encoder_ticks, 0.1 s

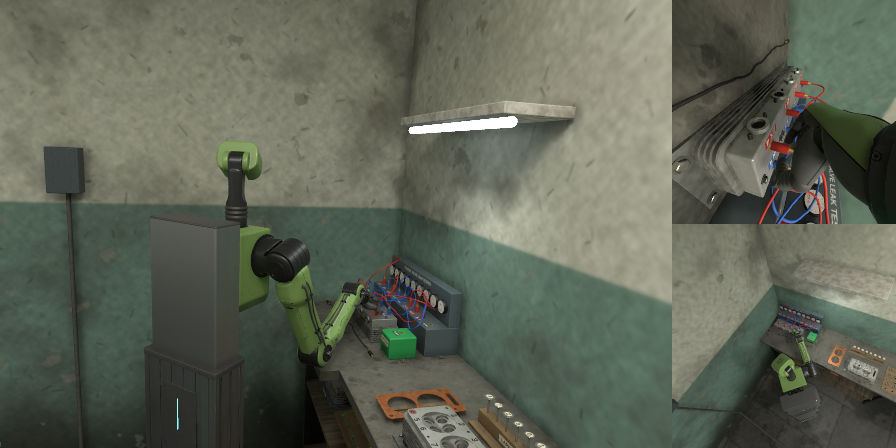R joints 18 4 103 -57 -64, 643 -226 898, 59 -59 -55, 71 71 0, 14, tips 17 27 106, 17 68 107, 7 43 74, -10 41 65. Torso joints 666. Base. Camera -910 -843 1513, 87 47 -16, 48 -88 5
2251,2093,3224,1399,1316,14,17,27,106,17,68,107,7,43,74,-10,41,65,666,0,0,2048

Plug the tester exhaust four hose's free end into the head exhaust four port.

2246,2086,3244,1384,1311,14,17,27,106,17,68,107,6,44,76,-10,41,66,666,0,0,2048
